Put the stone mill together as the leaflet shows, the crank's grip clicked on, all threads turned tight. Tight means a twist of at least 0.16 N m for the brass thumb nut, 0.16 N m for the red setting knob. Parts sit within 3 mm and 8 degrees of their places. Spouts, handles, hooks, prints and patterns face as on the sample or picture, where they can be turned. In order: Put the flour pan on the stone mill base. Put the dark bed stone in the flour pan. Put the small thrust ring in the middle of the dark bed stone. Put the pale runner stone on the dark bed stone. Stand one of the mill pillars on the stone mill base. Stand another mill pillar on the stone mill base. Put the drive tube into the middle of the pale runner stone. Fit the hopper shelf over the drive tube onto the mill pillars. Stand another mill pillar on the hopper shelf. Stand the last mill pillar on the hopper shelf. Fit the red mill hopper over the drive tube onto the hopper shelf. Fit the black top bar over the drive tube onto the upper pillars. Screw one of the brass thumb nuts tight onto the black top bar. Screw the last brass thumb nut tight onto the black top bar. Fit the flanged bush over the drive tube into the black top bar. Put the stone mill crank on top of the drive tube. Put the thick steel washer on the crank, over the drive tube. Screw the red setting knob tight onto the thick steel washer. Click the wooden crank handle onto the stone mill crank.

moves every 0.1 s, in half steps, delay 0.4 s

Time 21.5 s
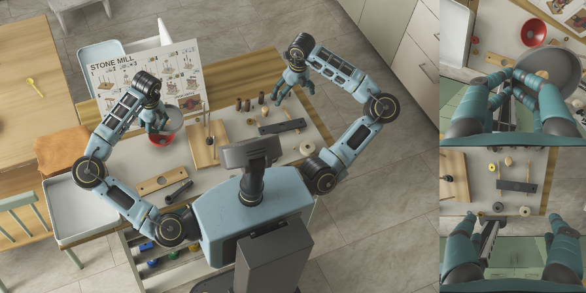C556 R562837528500600500593500538112t519434631i519566631m481566631r481434631e621804485 L445843497500600503571498571000t517506629i519495630m481495630r481507630e408810432

Li499540463m499539464r499460464 B501465501
Li499540463m499539464r499460464 B501454501
Li499540463m499539464r499460464 B501448500
Li499540463m499539464r499460464 B502446500
Li499540463m499539464r499460464 B502450500
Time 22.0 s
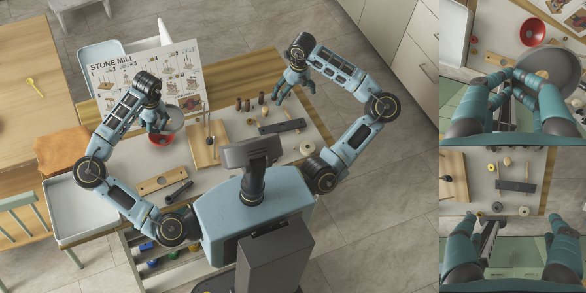C556 R565836530501600500593499538112t519434631i519566631m481566631r481434631e628804488 L448843498500600503570497571000t518506629i519495630m481495630r481507630e415810435

Li499540463m498539464r498460464 B502458500
Li499540463m498539464r498460464 B501470500
Li498540462m498539464r498460464 B500485500
Li498540462m498539464r498460464
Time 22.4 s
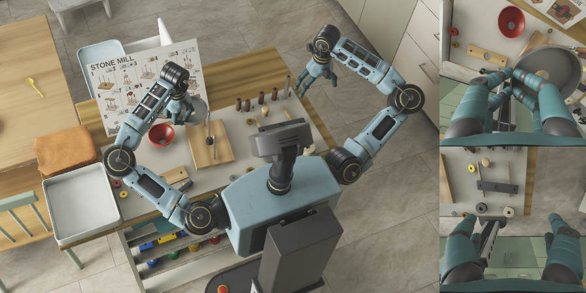C556 R587837540500600500593500538112t519434631i519566631m481566631r481434631e648804497 L471843508499600503570498571000t518506629i519495630m481495630r481507630e435810444

Li498540462m498539464r498460464
Li498540462m498539464r498460464
Li498540462m498539464r498460464
Li498540462m498539464r498460464
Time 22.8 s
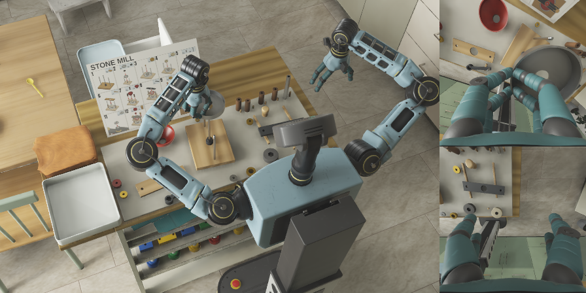C556 R597838544500600500593500538112t519434631i519566631m481566631r481434631e655803501 L481843513499600503570499571000t518506629i519495630m481495630r481507630e443810447

Li498540462m498539464r498460464
Li498540462m498539464r498460464
Li498540462m498539464r498460464
Li498540462m498539464r498460464
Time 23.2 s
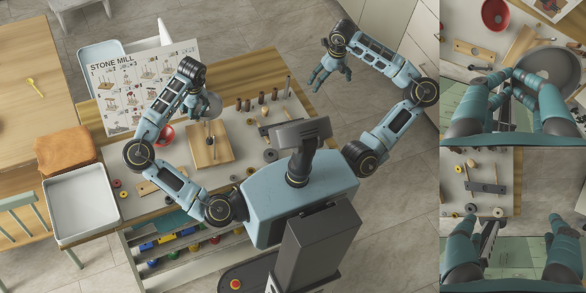C556 R595837543501600500593500538112t519434631i519566631m481566631r481434631e655804500 L479843512500600503570498571000t518506629i519495630m481495630r481507630e443810447

Li498540462m498539464r498460464
Li498540462m498539464r498460464
Li498540462m498539464r498460464
L501500498i498540462m498539464r498460463
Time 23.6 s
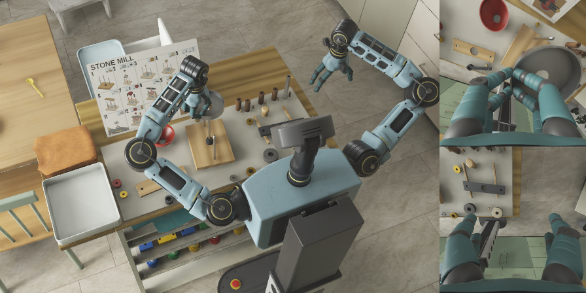C556 R596837544500600500593500538112t519434631i519566631m481566631r481434631e655804500 L480843512500600503570498571000t518506629i519495630m481495630r481507630e443810447

L501504498i498540462m498539464r498460463
L503510499i498540461m498539463r498460463
L506518502500502500500i498540461m498539463r498460463
L508522502i498540461m498539463r498460463
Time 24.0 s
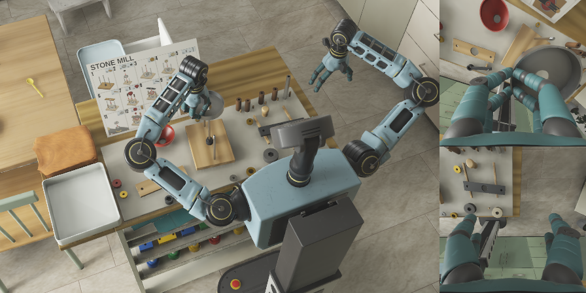C556 R596837544500600500593500538112t519434631i519566631m481566631r481434631e655804500 L480843512500600503570498571000t518506629i519495630m481495630r481507630e443810447

L508522502i498540462m498539464r498460464
L504516501i498540462m498539464r498460464
L503508499i498540461m498539463r498460463
Lt503475483i498540461m498539463r498460463
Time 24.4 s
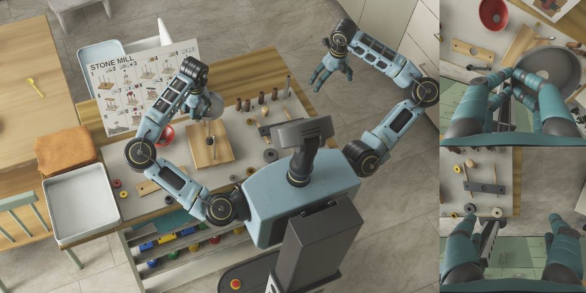C556 R596837544500600500593500538112t519434631i519566631m481566631r481434631e655804500 L480845513499600503571498571000t518506629i519495630m481495630r481507630e443811448

Li498540461m498539463r498460463
Li498540462m498539464r498460464
Li498540462m498539464r498460464
Li498540462m498539464r498460464
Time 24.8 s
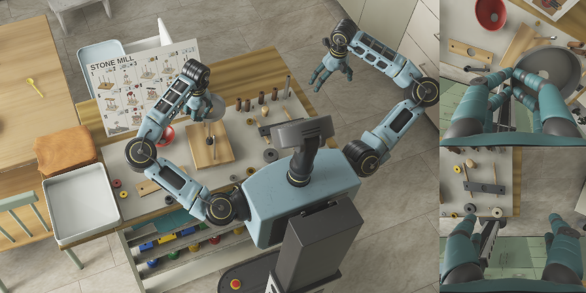C556 R596837544500600500593500538112t519434631i519566631m481566631r481434631e655804500 L481848514499600503571499570000t518506629i519495630m481495630r481507630e443811448

Li498540462m498539464r498460464
Li498540461m498539463r498460463
Li498540461m498539463r498460463
Li498540462m498539464r498460464
Li498540462m498539464r498460463
L499500497t502475484i498540462m498539464r498460463
L499504497i498540462m498539464r498460463
L499514497i498540461m498539463r498460463
L501528498i498540461m498539463r498460463
L501546498i498540462m498539464r498460463
L499566497i498540462m498539464r498460463
L499584497i498540462m498539464r498460463
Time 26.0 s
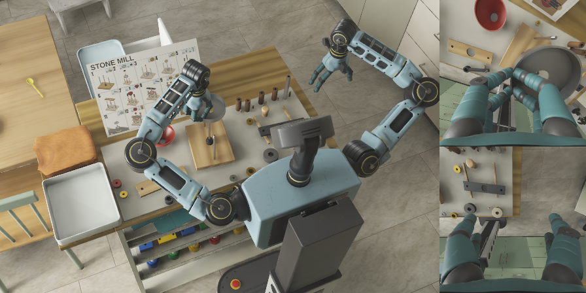C556 R596837544500600500593500538112t519434631i519566631m481566631r481434631e655804500 L481849514499600503571498570000t518506629i519495630m481495630r481507630e443812448

L499596497i498540462m498539464r498460463
L501602498i498540462m498539464r498460463
L499606497502500501500t503475484i498540462m498539464r498460463
L501606496i498540462m498539464r498460463e496534501
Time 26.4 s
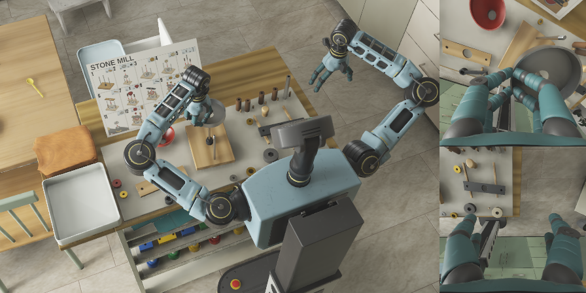C556 R596837544500600500593500538112t519434631i519566631m481566631r481434631e655804500 L481859514499600503571499570000t518506629i519495630m481495630r481507630e441816448

L499604496i498540462m498539464r498460463
L501596496i498540462m498539464r498460463
L501582498i498540462m498539464r498460463
L501566498i498540462m498539464r498460463
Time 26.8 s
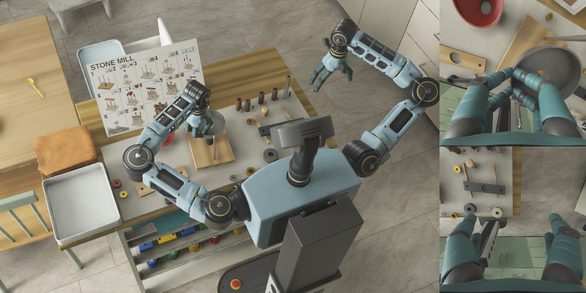C556 R596837544500600500593500538112t519434631i519566631m481566631r481434631e655804500 L481878514499600503571499570000t518506629i519495630m481495630r481507630e440823448

L499548497i498540461m498539464r498460463
L499532496i498540461m498539464r498460463
L499522496i498540461m498539464r498460463
L501518498i498540461m498540463r498460463
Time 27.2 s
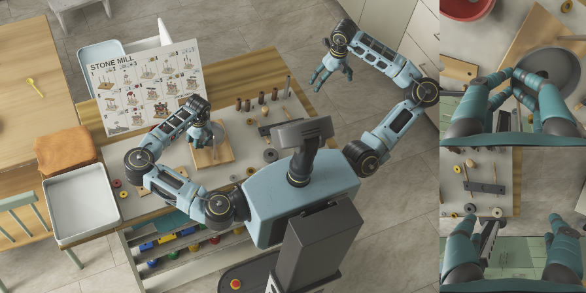C556 R596837544500600500593500538112t519434631i519566631m481566631r481434631e655804500 L481893514499600503571499570000t518506629i519495630m481495630r481507630e440829449

L503516499i498541461m498540463r498460464
Li498541461m498540463r498461465
L503506499t502476485i498541460m498541462r498461465
Li498541460m498541462r498462465
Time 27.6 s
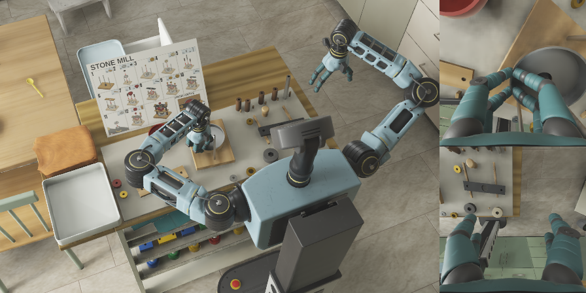C556 R596837543500600500593500538112t519434631i519566631m481566631r481434631e655804500 L481898514499600504571498570000t518505629i519494630m481494630r481506629e440831448

Li498542460m498541462r498462466
Li498542460m498541462r498462466
Lt503477486i498542460m498541462r498462466
L503504499t502484492i498531477m498531478r498472480
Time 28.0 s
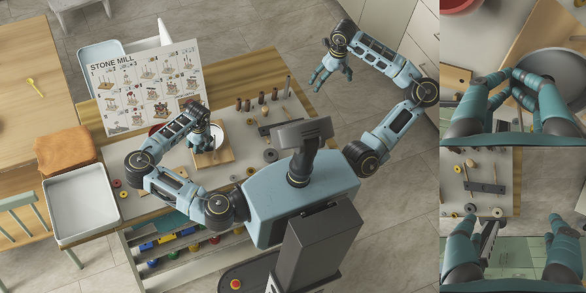C556 R596837543500600500593500538112t519434631i519566631m481566631r481434631e655804500 L481899514499600504571498570000t518505629i519494630m481494630r481505629e440831448

Lt500496498i499508496m499508496r499493496
Lt500502500i500499500m500499500r500502500
Lt500504500i500497500m500497500r500504500
Lt500508501i500493500m500493500r500507501
Lt500511501i500491499m500491499r500510501
Lt500508502r500510502
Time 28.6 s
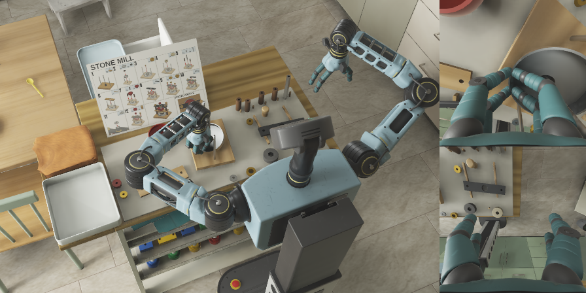C556 R596837544500600500593500538112t519434631i519566631m481566631r481434631e655804500 L481899514499600504571498570000t518505629i519491631m481492631r481506629e440831449

Lt500507502i500496500m500496500r500511502
Lt501505502r500510502
Lt501505502r500509502
Lt501506502r500509502
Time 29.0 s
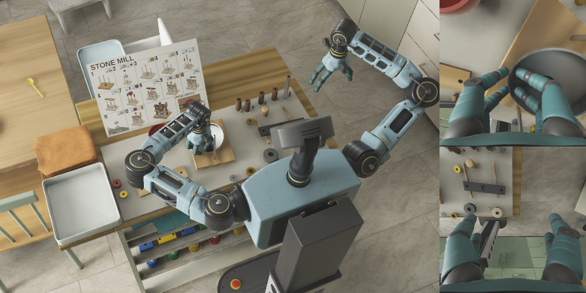C556 R596837544500600500593500538112t519434631i519566631m481566631r481434631e655804500 L481899514499600503571498570015t518514629i519483631m481484631r481513629e440831449

Lt500506502
Lr500508503
Lt500506502
L502502501
L502498501t500506502
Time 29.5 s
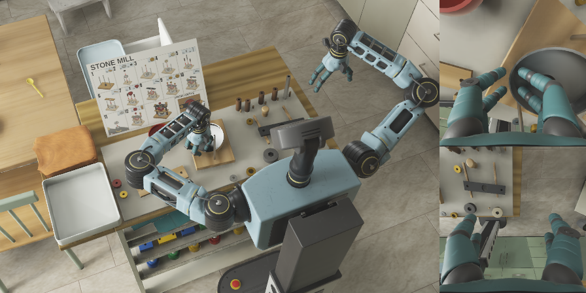C556 R596837543500600500593500538112t519434631i519566631m481566631r481434631e655804500 L481899513499600504571498570018t519516631i519482631m481482631r481518630e440831449

L500490500
L495476494r500506502
L488460486
L479446473498498499500t500498499r500501500
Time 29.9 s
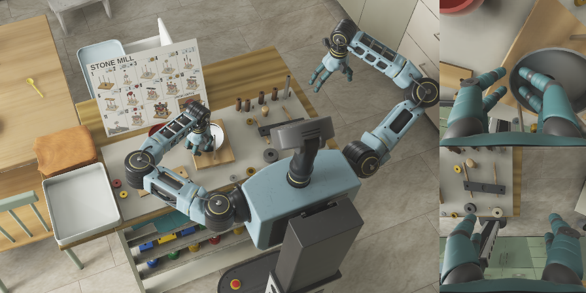C556 R596837543500600500593500538112t519434631i519566631m481566631r481434631e655804500 L481898513499600504571498570020t519518631i519482631m481482631r481519631e440831449

L475434465497492497500t500505498i500492500m500491500r500507499
L483418466492484491500t500517498i500480500m500479500r500516498
L498400474488474486500t500522499i500475500m500475500r500519498
L520380483484462478500r500514499
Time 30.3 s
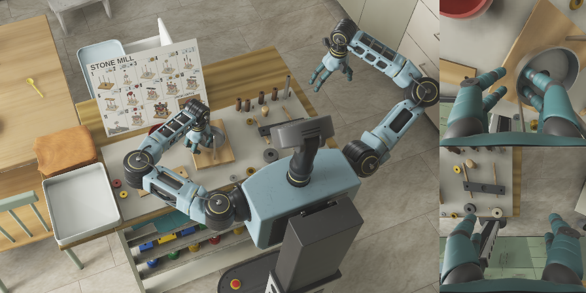C556 R596837544500600500593500538112t519434631i519566631m481566631r481434631e655804500 L479893512499600503571498570024t519522633i519482631m481482631r481525633e438829446

L538366493481454475500e512454514
L549360496482448471500e516452517
L555366492482448469500
L559392479485448466500
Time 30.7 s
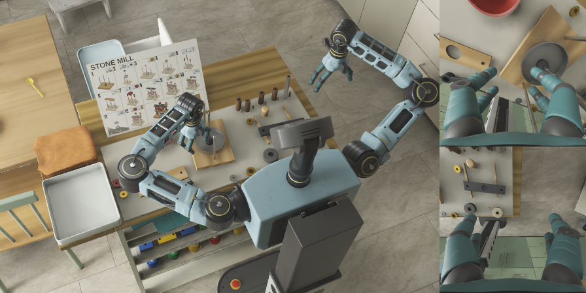C556 R596837543500600500593500538112t519434631i519566631m481566631r481434631e655804500 L478877507506600498561497579064t519541631i519461631m481461631r481541631e436824442

L564428461488448465500
L572476443490446465500
L582512438492446464500
L595538452497446463500
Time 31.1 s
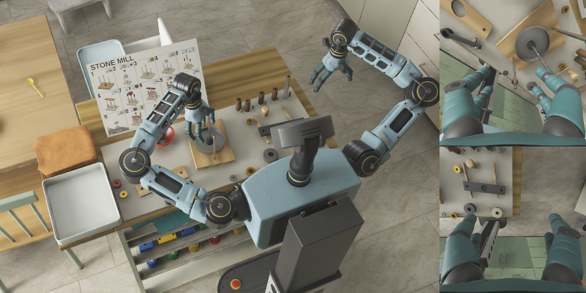C556 R596837544500600500593500538112t519434631i519566631m481566631r481434631e655804500 L487855506525597494533498594071t519544631i519456631m481457631r481544631e438817443

L605548480499448462500
L614552517501448463500e498522506
L620552544503448463500
L619560554506454468500
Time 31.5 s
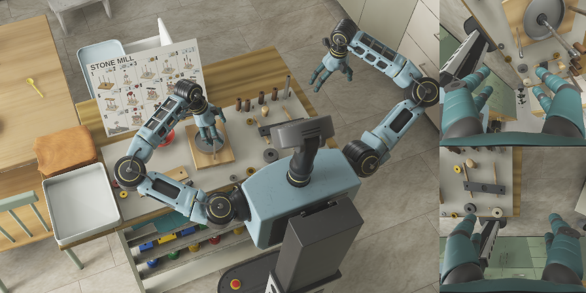C556 R596837543500600500593500538112t519434631i519566631m481566631r481434631e655804500 L501854497544590501502498600071t519544631i519456631m481456631r481544631e434820435

L614572550506462473500
L605590533504474480500
L595602519504484487500
L582606507
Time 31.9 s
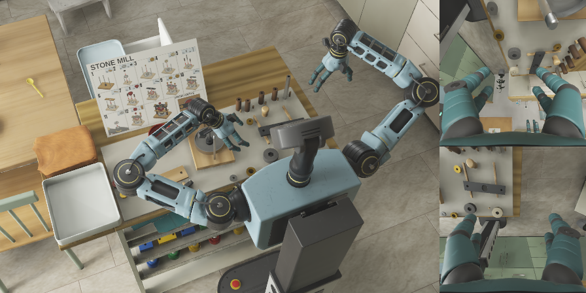C556 R596837544500600500593500538112t519434631i519566631m481566631r481434631e655804500 L521863503558579518472499596071t519544631i519456631m481456631r481544631e435823439

L568596502e538532560
L549574496
L532550497
L516526497
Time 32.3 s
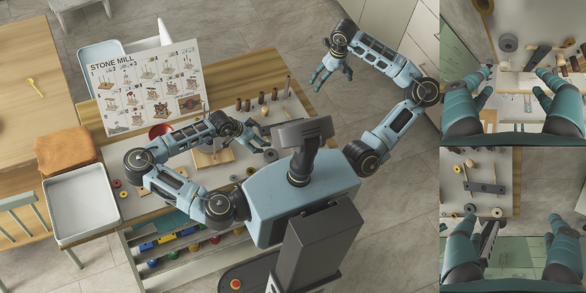C556 R596837544500600500593500538112t519434631i519566631m481566631r481434631e655804500 L538879509562574527461500592071t519544631i519456631m481456631r481544631e441829451

hold
hold
hold
hold
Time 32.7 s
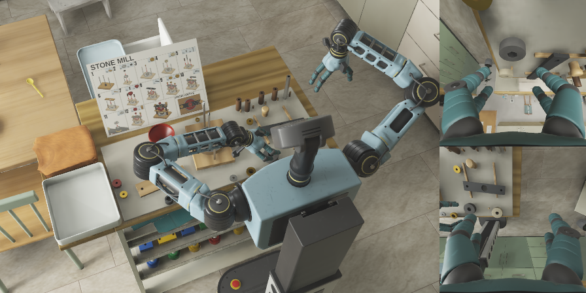C556 R596837544500600500593500538112t519434631i519566631m481566631r481434631e655804500 L545889509563573527460500592071t519544631i519456631m481456631r481544631e445832457

L503504499
L506512500
L513524504
L519536506500498500500
L522544509
L521546507
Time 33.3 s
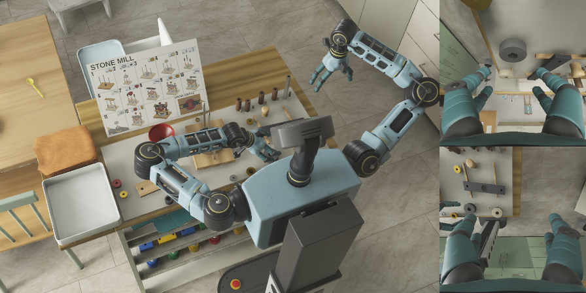C556 R596837544500600500593500538112t519434631i519566631m481566631r481434631e655804500 L545890509563573527460500592071t519544631i519456631m481456631r481544631e446833458

L515540505
L508532502
L504520499e506506506
L501512498
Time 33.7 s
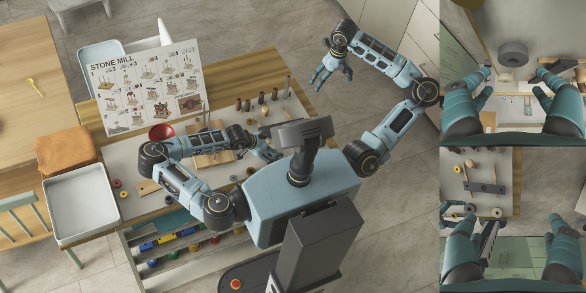C556 R596837544500600500593500538112t519434631i519566631m481566631r481434631e655804500 L548895510562573528460500592071t519544631i519456631m481456631r481544631e448836460

hold
hold
hold
Lt500493500i500506500m500506500r500494500
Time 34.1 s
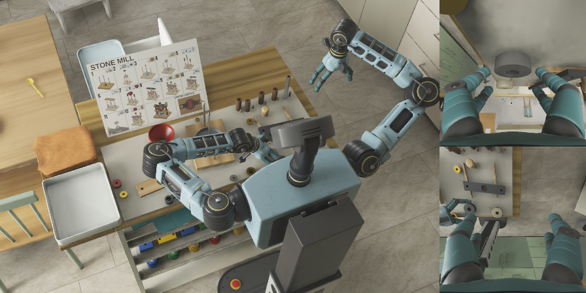C556 R596837544500600500593500538112t519434631i519566631m481566631r481434631e655804500 L550902511562573528460500591071t519544631i519456631m481456631r481544631e451839462

Lt500487500i500512500m500512500r500488500
Lt500487500i500512500m500512500
Lt500498500i500503500m500503500r500498500
Lt500495499i500509499m500508499r500492499
Lt500489498i500520496m500516496r500483496
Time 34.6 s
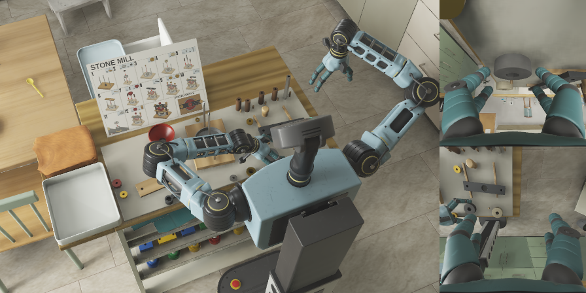C556 R596837544500600500593500538112t519434631i519566631m481566631r481434631e655804500 L550902511562573528459500591070t519543631i519457631m481457631r481543631e451839462

Lt500484497i500526494m500523494r500477494
L499496497m500518495r500482495
L499492497t500479496i500529493m500515496r500485496
L499482497t500481497i500527494m500506499r500494499
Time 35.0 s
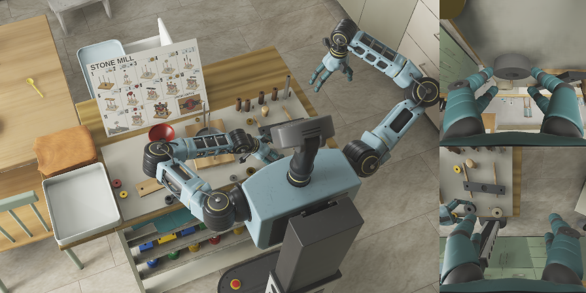C556 R596837544500600500593500538112t519434631i519566631m481566631r481434631e655804500 L550902511562573528459500591055t519535631i519464631m481467631r481534631e451839462

L499472497t500485498i500522496m500497502r500503502
L499460497t500489499i500518497m500490504r500510504
L499454496t500492499i500514498m500488504r500512504
L499458496t500493499i500512499m500489503r500511503
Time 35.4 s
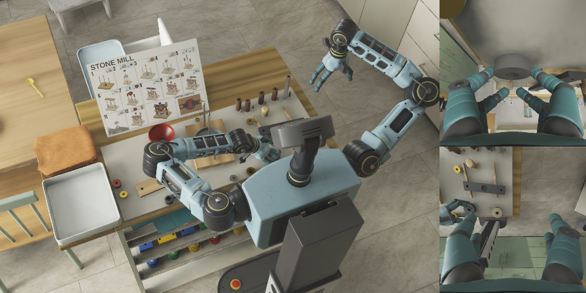C556 R596837544500600500593500538112t519434631i519566631m481566631r481434631e655804500 L550902511562573528459500591051t519533631i519465631m481490626r481510626e451839462

L501468496t500494499i500510499m500491502r500509502
L501482498t500495499i500509499m500493501r500507501
Lt500494499i500511498m500497500r500503500
Lt500490499i500516498m500504499r500496499
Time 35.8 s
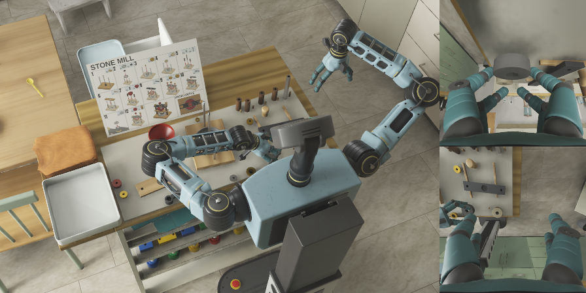C556 R596837544500600500593500538112t519434631i519566631m481566631r481434631e655804500 L550895511562573528459500591052t519533631i519464631m481482629r481519629e450836462

Lt500485497i500523495m500512497r500488497
Lt500481495i500530492m500518494r500482494
L497496497t500483496i500527493m500512496r500488496
L492488498t499488498i500521496m500501500r500499500
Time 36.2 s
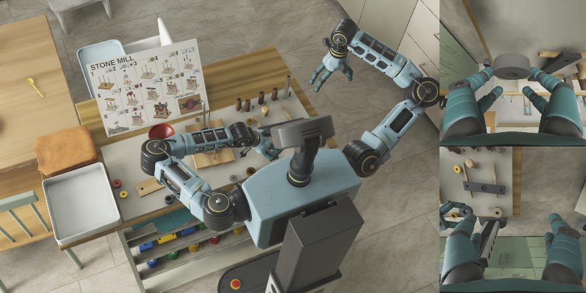C556 R596837544500600500593500538112t519434631i519566631m481566631r481434631e655804500 L550892511562573528459500591053t519533631i519464631m481475630r481526630e450835462

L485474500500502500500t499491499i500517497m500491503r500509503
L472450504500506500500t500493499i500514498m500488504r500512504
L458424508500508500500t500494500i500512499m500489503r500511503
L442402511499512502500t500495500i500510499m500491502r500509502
